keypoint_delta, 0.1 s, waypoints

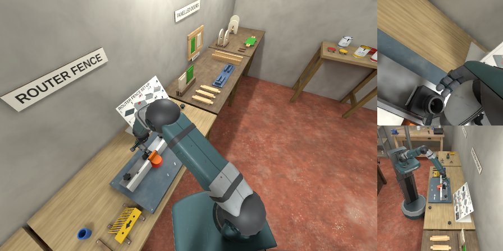R -264 818 445, 30 93 -24, -70 38 60, 46, tips 15 17 124, 20 80 125, 4 77 125. Base. Camera 925, 0 78 62, 100 0 0

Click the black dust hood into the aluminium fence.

R516466488477520514467504526t499499500i501497500m500499500 B499500500
